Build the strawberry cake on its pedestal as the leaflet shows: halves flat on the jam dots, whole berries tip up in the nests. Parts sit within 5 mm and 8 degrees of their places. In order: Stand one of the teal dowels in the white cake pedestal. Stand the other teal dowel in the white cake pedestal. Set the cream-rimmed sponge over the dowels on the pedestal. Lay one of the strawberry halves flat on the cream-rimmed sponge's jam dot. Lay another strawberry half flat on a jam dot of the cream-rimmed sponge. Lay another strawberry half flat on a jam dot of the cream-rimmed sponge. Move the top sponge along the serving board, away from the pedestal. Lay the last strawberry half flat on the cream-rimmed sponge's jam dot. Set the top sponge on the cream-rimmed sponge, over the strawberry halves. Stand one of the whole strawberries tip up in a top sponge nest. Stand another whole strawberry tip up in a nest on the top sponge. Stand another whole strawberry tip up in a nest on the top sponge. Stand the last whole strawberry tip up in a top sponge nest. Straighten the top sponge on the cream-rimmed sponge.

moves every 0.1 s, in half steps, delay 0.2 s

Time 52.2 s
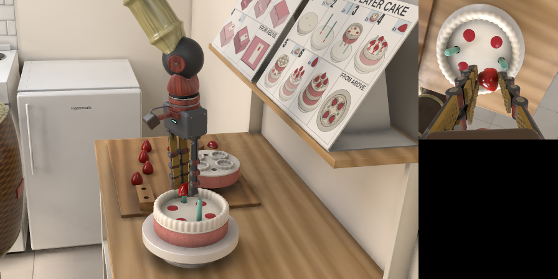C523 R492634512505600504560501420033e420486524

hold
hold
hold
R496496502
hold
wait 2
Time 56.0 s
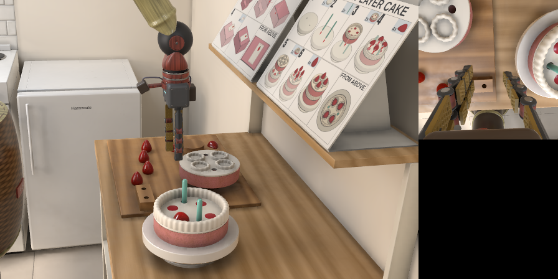C523 R484637566502600502519501402048e418484553

R490514606503524501500
R489514604503524501500
R489516604503524501500
R490516606503526501500
R490514606501526502500
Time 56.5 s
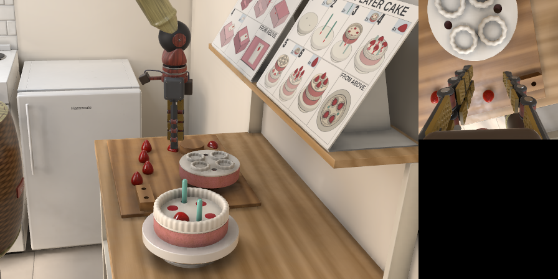C523 R481641595501600501497501400048e419489570

R489514604501526502500
R490514606502528499500
R489514604502528499500
R491514603502528499500
R491514603503530501500
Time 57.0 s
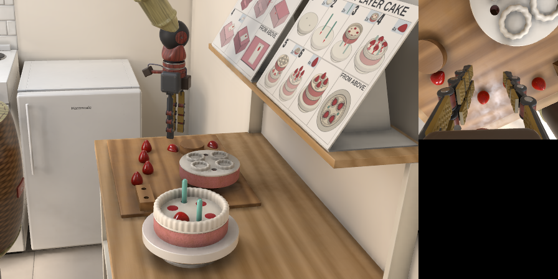C523 R479646624500600500472500404048e419498586

R491514603503530501500
R491512597502528499500
R491508577502522499500
R493504551502516499500
R497500523
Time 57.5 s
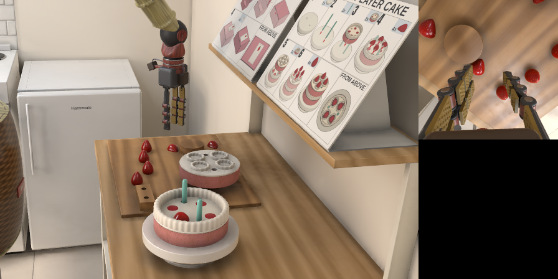C523 R477651653500600499447499415048e418509602

R498496505502502499500
hold
hold
hold
hold
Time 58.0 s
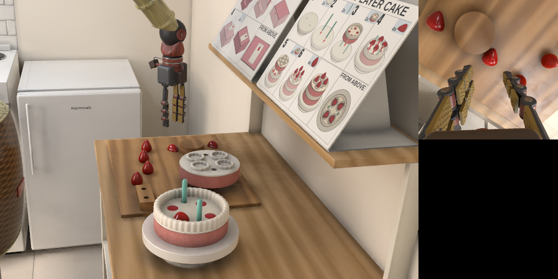C523 R476652660500600499441499419048e418512606

R498496496
R498496494
hold
hold
hold
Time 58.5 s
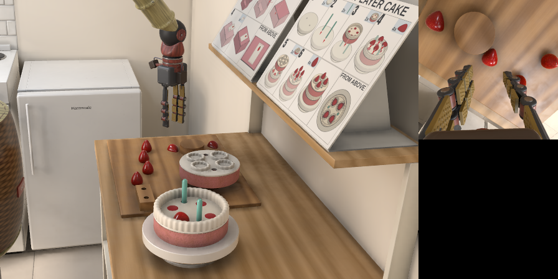C523 R476653660500600499441499419048e418512606

R508498499505488496505
R521500498510472492500
R535500496515454485500
R547500498519440479500
R552502495517432473500
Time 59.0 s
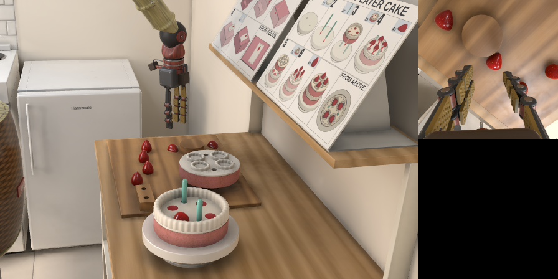C523 R479653660504600504453506412049e418512605

R553504497515432470500
R552502500512436467500
R549502499509440466500
R547502498507442465500
R546502496504446464500
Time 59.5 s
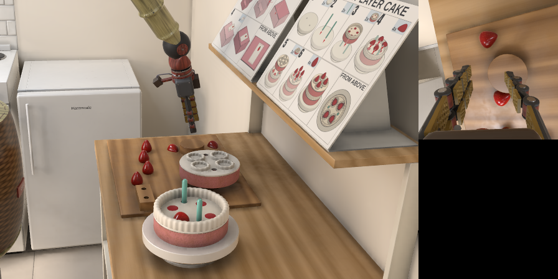C523 R494655660519595525515523404053e421512598

R539500495502454464500
R527498497503464471500
R516496497503478481500
R506496498501490491500
hold
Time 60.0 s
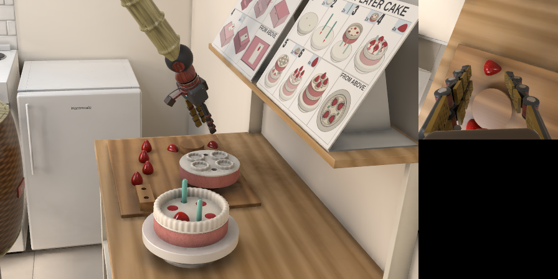C523 R504656660532586539559515421053e421520591

R497498499
hold
R499502498
R503516503
R509532507
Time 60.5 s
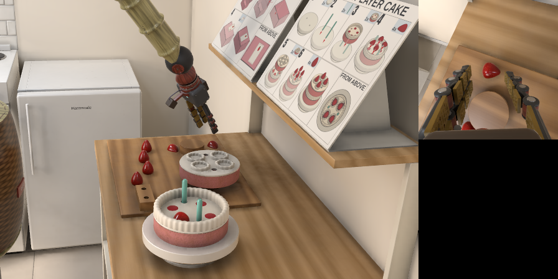C523 R505657661533586540561513422053e420522590

R515546515502500499500
R516548517
R512542514
R511528511
R506520508
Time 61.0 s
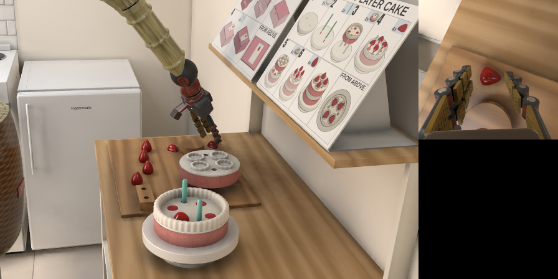C523 R509668664532586540561514422053e424532593

R502512504
R500504500
hold
hold
R497498497500500500480
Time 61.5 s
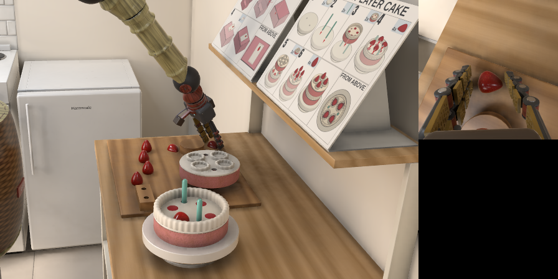C523 R510672666533585541561514422053e426538595

hold
hold
hold
hold
hold
hold
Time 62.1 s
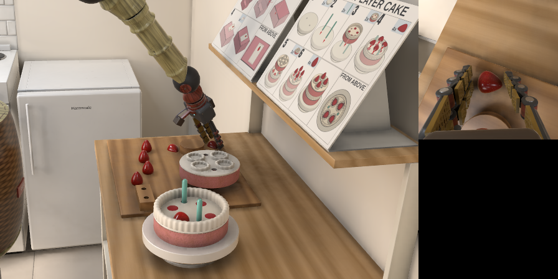C523 R511673666533585540561513422047e426538595

R498496496
hold
R498496496502500499496
hold
R497496497500500500500
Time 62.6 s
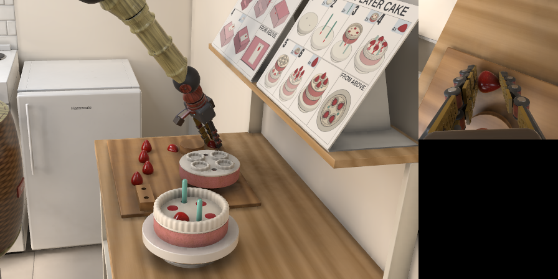C523 R510673666533585540561513422035e426538595

hold
hold
hold
hold
R483494507
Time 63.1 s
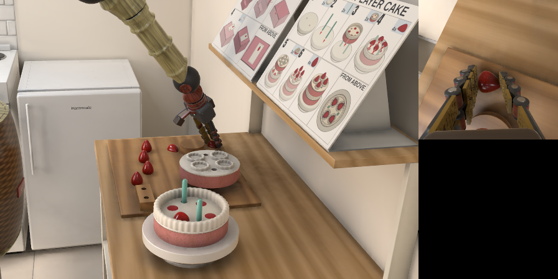C523 R510673666533585540561513422035e426538595

R468492518
R457494527500500500496
R454496530
R455496527
R470496517
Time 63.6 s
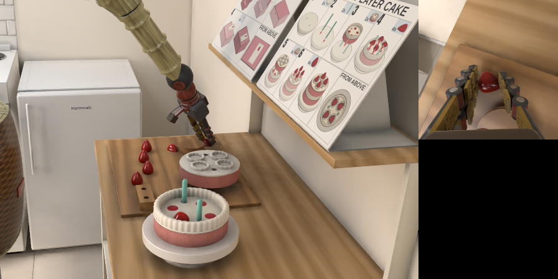C523 R504672671533585540561513422033e423536597

hold
hold
R494480490500500500516
R485462485497498499500
R486454486488482496500
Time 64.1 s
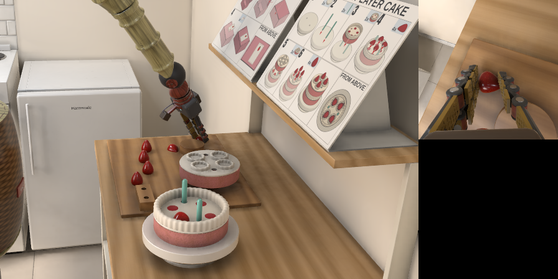C523 R500672674533585540561513422032e420535600

R485462491474464496500
R493480499462446497500
R500496504454436500500
R504506505454432500500
R505504507458430503500
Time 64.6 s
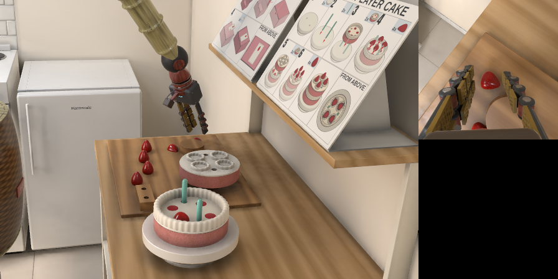C523 R497664673525592530582497443047e423523603

R503502507461428505500
R502502510464432508500
R500504506473446509500
R499502503483464507500
R497498499493482503500
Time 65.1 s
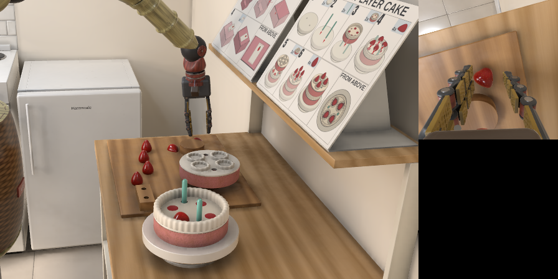C523 R498666676508600505599492507048e427536611

hold
hold
R499494498
hold
R497498497
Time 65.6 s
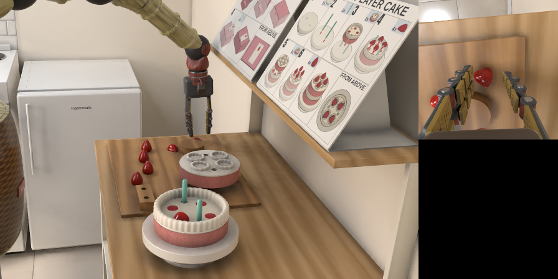C523 R498667676505600501598495519048e428542614

R490502491500498500500
R485506485
R490514487502498499500
R494522492
R496524495
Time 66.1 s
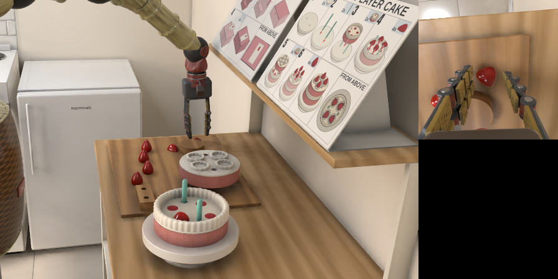C523 R497668675505600501598495520048e427541613

R499516498
R499506498
hold
R496496495500500500483
hold
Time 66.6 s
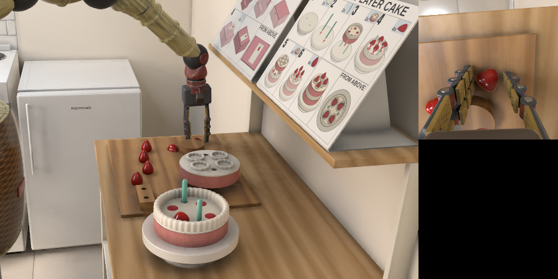C523 R497673674505600501598495520048e428544614

hold
hold
hold
hold
hold
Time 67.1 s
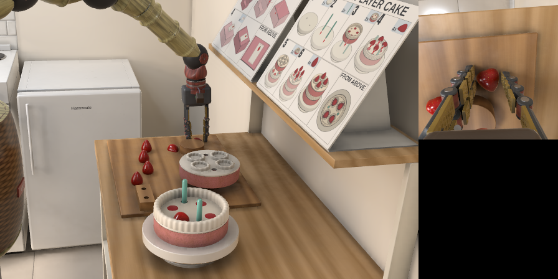C523 R497673674505600501598495520038e428544613

hold
R497496499500500500496
hold
hold
hold
hold
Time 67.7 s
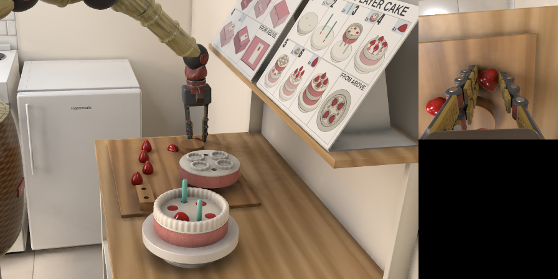C523 R497673674505600501598495520033e428545614

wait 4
R498494494
hold
hold
hold
R497478497
R495456498
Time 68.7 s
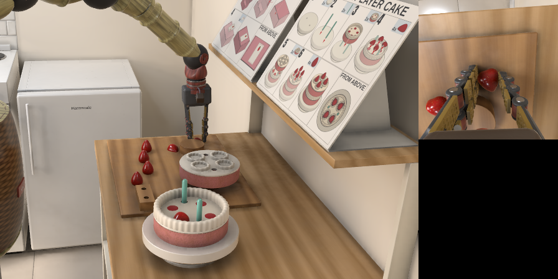C523 R497673674505600501598495520032e428544613

R495426498
R492406492500502500500
R493400473501516502500
R493412447501536502500
R496442419502558504500
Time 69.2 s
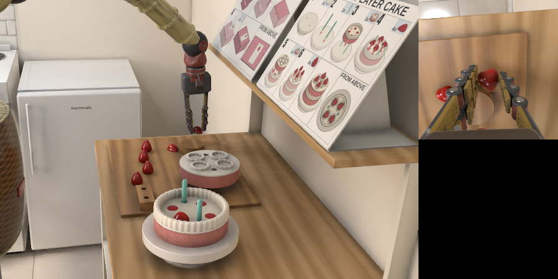C523 R496660674505600502598494520032e426533612

R499466399502574506500
R499480390502580506500
R499480390502582504500
R497480390501582502500
R497480390500582504500
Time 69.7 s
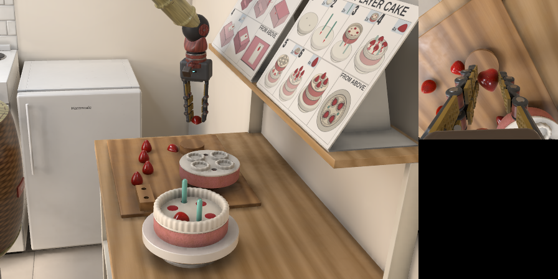C523 R496646652504600502594497466032e425514599

R497480390500584504500
R499482390502584504500
R499482390501584502500
R499480390499586503500
R498480392500586504500
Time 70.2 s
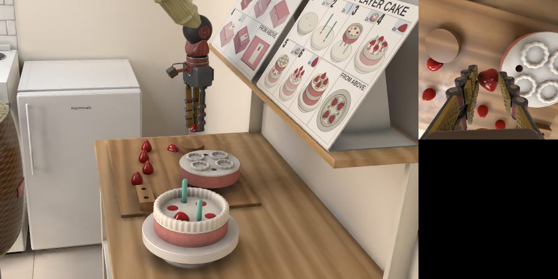C523 R496642623502600501542500409032e425502584

R498480392500586504500
R500482392499586503500
R497482390499586503500
R497482390499586503500
R498480392499586503500
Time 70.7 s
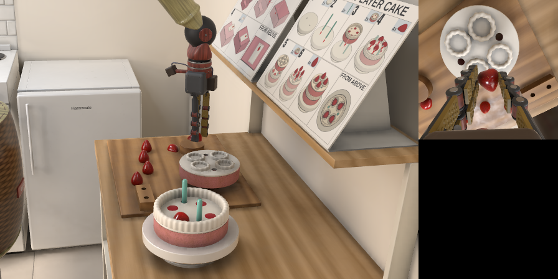C523 R497638594500600501464501407032e425494568

R499482394500586504500
R499482394499586503500
R499486394499586503500
R499488394499586503500
R499492394498586505500
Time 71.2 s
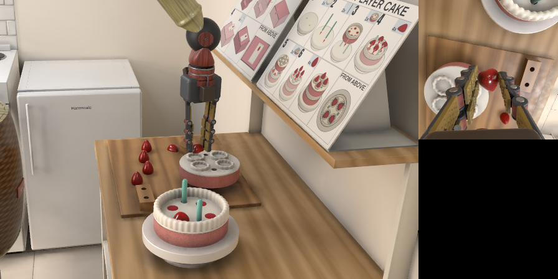C523 R497634566498600502407499462032e424490553

R499496394497586503500
R499498394497586503500
R497498399499580503500
R497498421499564503500
R499498446498544501500
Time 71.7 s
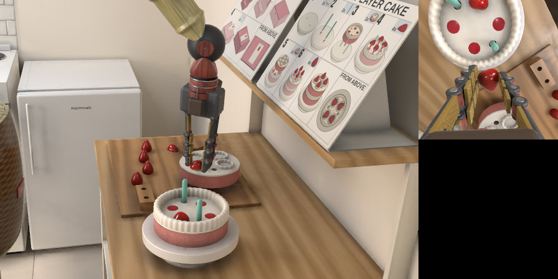C523 R498633538496600503409495542032e425489538

R500496474498522501500
hold
hold
hold
hold
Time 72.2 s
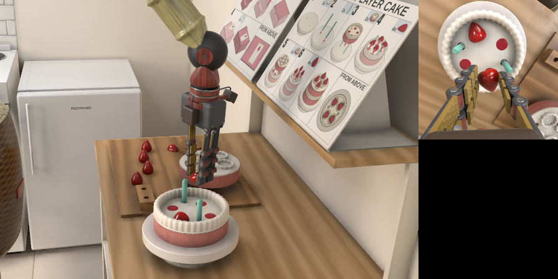C523 R498633525496600504429494571032e425490531

hold
hold
R496498502
hold
hold
hold
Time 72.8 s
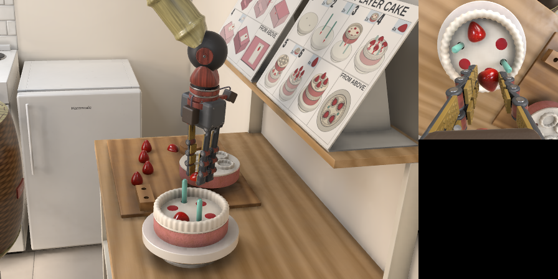C523 R498633525496600504429494570032e425490531

R508500510499502498500
R515508520
R511528517
R504546509
R498554505
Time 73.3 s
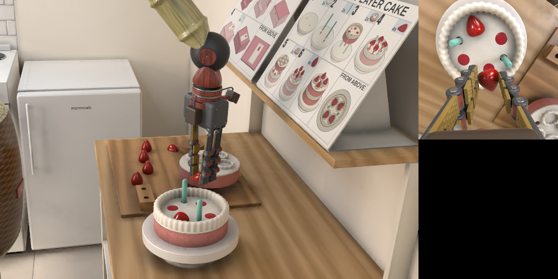C523 R500635528496600503430495571032e426491533

R496550502
R496538500
R494528500499502498500
R496518502
R496514502500500500506
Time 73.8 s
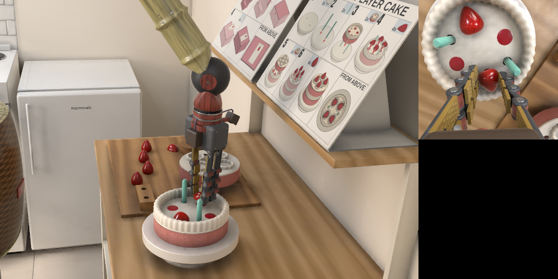C523 R500648529496600503430495571032e432499533

R498506501
hold
hold
R497496499
hold
hold
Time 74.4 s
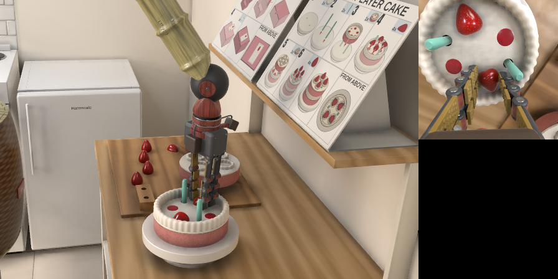C523 R500651529496600503430495571032e434501533

hold
hold
hold
R499478498
R498454496502500499500
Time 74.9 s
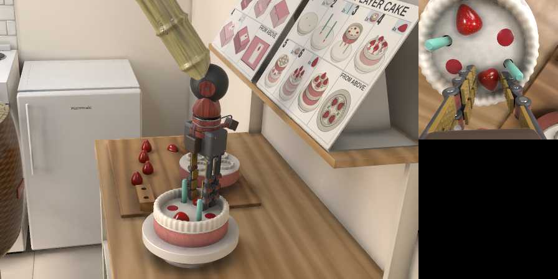C523 R500651529496600503430495571038e434501533

R500426496
R496410502500498500500
R495414528499488498500
R488436559500474500506
R484472587498464501500
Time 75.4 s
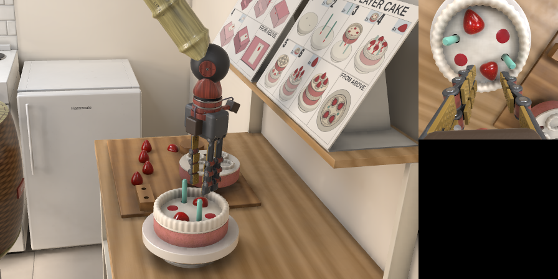C523 R500638528497600504430495571038e428493533

R483502605497458499500
R479520611500456500500
R478518609500456500500
R477516605499456498500
R477516605501456497500
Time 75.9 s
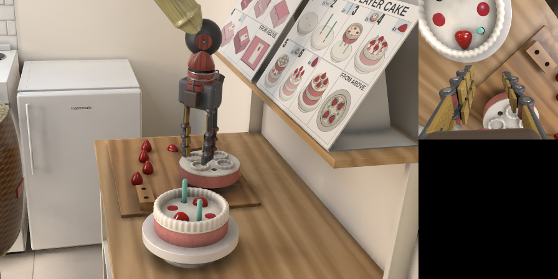C523 R497632551497600501410497544044e423488545

R477516605501456497500
R477516605501456497500
R479516604502456499500
R479518604500456500500
R479518604499456498500
